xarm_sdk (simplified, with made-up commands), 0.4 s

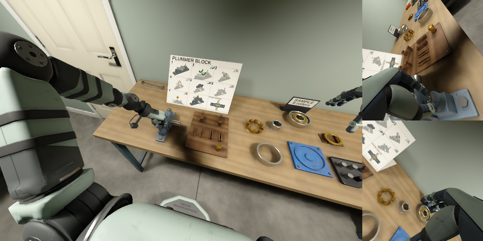R 448 -357 344, 0 0 -100, 100 0 0, 81, tips 13 -10 103, 18 89 104, 3 90 105, -11 90 102. L 454 209 88, -1 -1 -100, -43 90 -1, 8, tips 12 -24 105, 13 -54 106, 5 -37 57, -8 -34 51. Base. Head 14 52. Camera 127 17 597, 60 15 -79, 25 -97 0
right.set_servo_cartesian([447.9, -356.6, 343.5, -180.0, -0.1, 90.0])
right.set_gripper_position(850)
right.move_thumb(12.5, -10.4, 103.3)
right.move_index(17.8, 89.0, 104.3)
right.move_middle(3.3, 89.6, 105.3)
right.move_ring(-10.6, 89.9, 102.2)
left.set_servo_cartesian([453.8, 209.5, 87.9, -179.7, -0.5, -154.4])
left.set_gripper_position(89)
left.move_thumb(12.2, -24.4, 104.5)
left.move_index(13.1, -53.9, 105.7)
left.move_middle(5.2, -36.9, 56.9)
left.move_ring(-8.4, -33.8, 51.0)
base.move(0.0, 0.0, 0.0)
head.move(14.2, 51.7)

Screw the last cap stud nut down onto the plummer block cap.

right.set_servo_cartesian([447.9, -355.5, 343.8, -179.9, -0.1, 90.0])
left.set_servo_cartesian([453.3, 209.9, 86.4, -180.6, -0.8, -111.8])
left.set_gripper_position(137)
left.move_thumb(12.2, -21.0, 104.5)
left.move_index(13.1, -57.2, 105.7)
left.move_middle(5.3, -36.8, 58.3)
left.move_ring(-8.4, -33.8, 51.2)
base.move(0.0, 0.1, 0.0)
